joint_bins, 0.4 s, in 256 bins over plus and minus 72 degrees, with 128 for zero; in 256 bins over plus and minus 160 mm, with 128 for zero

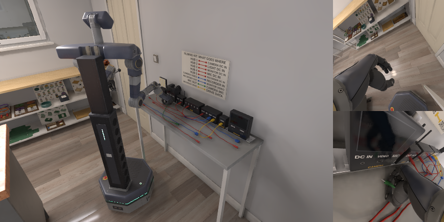R joints 27 -4 -15 93 -37 -79 82, 372 -372 -4, 7 0 -100, 2 -100 0, 5, tips 13 35 104, 19 66 108, 6 45 63, -10 43 56, -22 42 51. L joints -24 10 12 106 -26 -104 66, 426 189 109, -4 -22 -97, -46 -86 21, 23, tips 15 -28 124, 23 -66 125, 6 -66 125, -10 -40 66, -21 -39 60. Torso joints 723. Base. Camera -1172 -741 835, 84 21 -49, 21 -98 -5

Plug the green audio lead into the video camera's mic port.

128 126 129 129 128 129 128 7 132 129 130 127 124 128 128 127 137 128 126 136 128 126 135 128 128 128 128 128 128 128 61 128 128 128 128 128 128 128 128 128 128 128 128 128 128 128 128 128 128 128
